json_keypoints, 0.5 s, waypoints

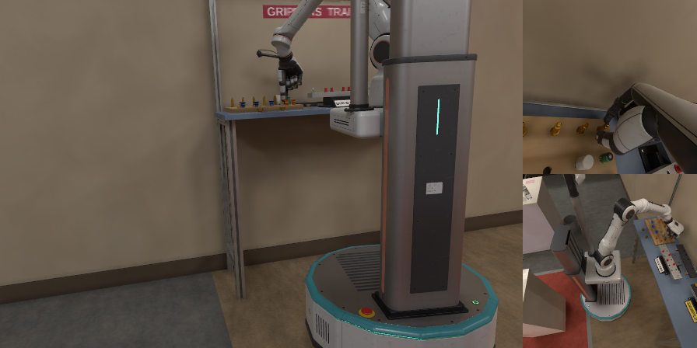R 657 272 905, 4 -1 -100, 93 -36 4, 7, tips 31 44 177, 30 88 178, 8 57 91, -14 53 83, -30 53 78. Base. Camera -1203 552 934, 97 -7 -21, -9 -100 -5
{"arm": {"points": [653.0, 273.3, 1024.8, 644.7, 276.4, 904.4, 670.1, 266.7, 905.4], "thumb": [31.0, 43.8, 176.8], "index": [29.5, 87.8, 177.8], "middle": [7.6, 56.7, 90.8], "ring": [-13.6, 53.4, 83.4], "little": [-30.0, 53.2, 77.8]}, "base": [0.0, 0.0, 0.000]}

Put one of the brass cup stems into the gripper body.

{"arm": {"points": [652.9, 273.3, 1025.0, 647.8, 275.1, 904.7, 666.5, 268.0, 905.4], "thumb": [30.0, 54.8, 176.8], "index": [29.6, 71.3, 173.7], "middle": [7.6, 56.7, 90.7], "ring": [-14.4, 52.6, 84.3], "little": [-29.1, 52.8, 78.1]}}
